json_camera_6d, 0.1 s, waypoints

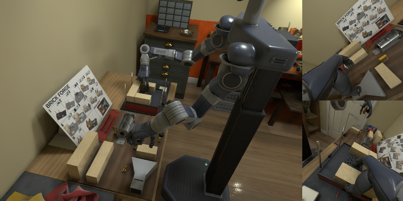R -21 -105 1362, 14 82 56, -20 58 -79, 47, tips 16 15 124, 23 77 125, 5 76 126, -10 43 55, -22 42 51. L -40 178 830, -8 80 59, 97 19 -13, 65, tips 15 -7 124, 23 -87 125, 6 -87 125, -10 -40 66, -21 -39 60. Base. Camera 832, 8 -80 -59
{"right": {"position": [-0.021, -0.105, 1.362], "rotation": [0.968, 0.003, -0.249, -0.205, 0.579, -0.789], "gripper": 0.047, "thumb": [0.016, 0.015, 0.124], "index": [0.023, 0.077, 0.125], "middle": [0.005, 0.076, 0.126], "ring": [-0.010, 0.043, 0.055], "little": [-0.022, 0.042, 0.051]}, "left": {"position": [-0.040, 0.178, 0.830], "rotation": [0.216, -0.565, 0.796, 0.973, 0.192, -0.128], "gripper": 0.065, "thumb": [0.015, -0.007, 0.124], "index": [0.023, -0.087, 0.125], "middle": [0.006, -0.087, 0.125], "ring": [-0.010, -0.040, 0.066], "little": [-0.021, -0.039, 0.060]}, "base": [0.000, 0.000, 0.000]}

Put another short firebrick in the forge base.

{"right": {"position": [-0.020, -0.104, 1.362], "rotation": [0.968, 0.003, -0.250, -0.205, 0.582, -0.787], "gripper": 0.048, "thumb": [0.015, 0.014, 0.124], "index": [0.023, 0.078, 0.125], "middle": [0.005, 0.078, 0.126], "ring": [-0.010, 0.042, 0.056], "little": [-0.022, 0.042, 0.051]}, "left": {"position": [-0.040, 0.179, 0.830], "rotation": [0.216, -0.567, 0.795, 0.973, 0.194, -0.125], "gripper": 0.066, "thumb": [0.015, -0.006, 0.124], "index": [0.023, -0.086, 0.125], "middle": [0.006, -0.087, 0.125], "ring": [-0.010, -0.040, 0.066], "little": [-0.021, -0.039, 0.060]}, "base": [0.000, -0.001, 0.000]}
